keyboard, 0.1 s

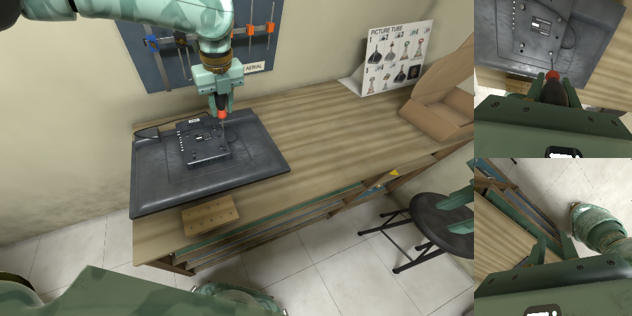R 370 294 100, -1 100 0, -20 -1 -98, 30. L -42 302 398, 1 100 3, 93 -2 36, 35. Base. Head 11 53. Camera 1262, 0 80 60, 100 0 0

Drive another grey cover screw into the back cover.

L> f1 q13 x35
